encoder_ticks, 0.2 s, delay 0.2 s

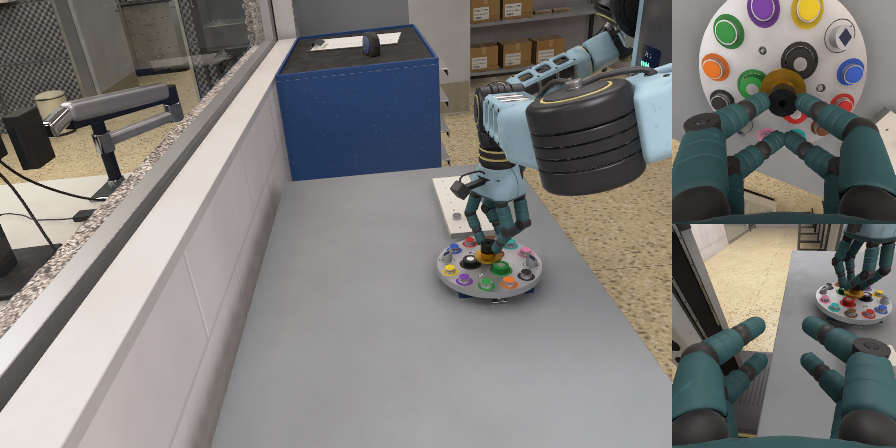R joints -56 51 28 116 130 -86 -19, 215 -250 110, -9 96 -27, 100 9 0, 30, tips 19 -23 131, 19 23 131, -19 23 131, -19 -23 131. L joints 80 15 -100 108 -103 81 36, 342 -22 68, 0 0 -100, 52 -86 0, 19, tips 18 16 131, 19 -19 131, -19 -6 127, -19 6 127. Torso joints 657. Base. Camera 540 767 531, 7 -88 -46, -99 -2 -11
1409,2631,2369,3364,3523,1072,1837,30,19,-23,131,19,23,131,-19,23,131,-19,-23,131,2960,2218,906,3273,874,2967,2455,19,18,16,131,19,-19,131,-19,-6,127,-19,6,127,657,0,0,2048

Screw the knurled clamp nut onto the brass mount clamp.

1410,2632,2368,3363,3522,1072,1837,29,19,-23,131,19,23,131,-19,23,131,-19,-23,131,3010,2248,857,3308,899,2921,1810,3,18,3,126,19,2,122,-19,1,123,-19,-2,123,657,0,0,2048
